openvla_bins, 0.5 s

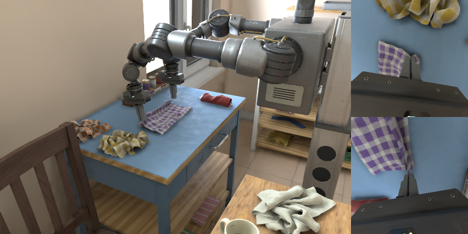R -9 -110 1598, 6 92 39, -87 -14 48, 2. L -148 4 1344, 19 93 33, -85 -2 53, 2. Base. Camera 1385, -1 -90 -43

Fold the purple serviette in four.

121 138 136 127 131 125 0 122 135 135 125 130 123 0 128 128 128
